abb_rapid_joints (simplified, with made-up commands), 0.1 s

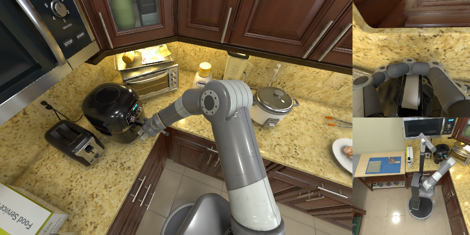R joints -48 53 23 100 -20 2 -115, 284 651 118, -2 54 -84, -98 -16 -8, 89, tips 0 -52 173, 30 -26 117, 0 60 178, -30 5 161. Torso joints 931. Base. Head 37 54. Camera 0 198 932, 47 36 -81, 60 -80 0
MoveAbsJ [-47.9,53.5,22.9,99.6,-19.7,1.7,-114.6], v10, fine, tool0;
g_MoveTo 89.1;
Set_thumb [0.0,-52.0,172.5];
Set_index [30.3,-26.0,117.5];
Set_middle [0.0,60.4,178.2];
Set_ring [-30.3,4.7,161.0];
Set_torso [931.3];
Set_base [0.0,0.0,0.0];
Set_head [37.2,53.7];

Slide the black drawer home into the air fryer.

MoveAbsJ [-49.5,53.9,22.0,98.1,-19.6,3.1,-114.5], v80, fine, tool0;
g_MoveTo 95.5;
Set_thumb [0.0,-62.0,175.5];
Set_index [30.3,-21.5,126.2];
Set_middle [0.0,61.0,178.1];
Set_ring [-30.3,15.7,167.0];
